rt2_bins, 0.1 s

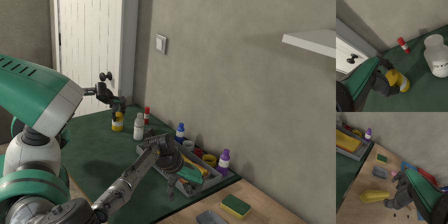R 460 -149 220, 0 0 -100, 98 19 0, 38, tips 15 10 124, 15 83 125, 6 43 75, -10 40 66, -21 39 59. L 363 618 75, 9 11 -99, -61 -78 -15, 48, tips 15 -13 124, 24 -76 126, 6 -77 126, -10 -40 65, -21 -39 59. Base. Camera 170 -845 850, 26 86 -44, 96 -24 11

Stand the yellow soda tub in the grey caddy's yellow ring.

0 128 128 128 128 128 128 155 128 128 128 128 128 128 128 128 128 128 128 128 128 128 128 128 128 128 128 128 128 170 128 128 128 128 129 128 128 129 128 128 128 127 128 128 128 128 128 128
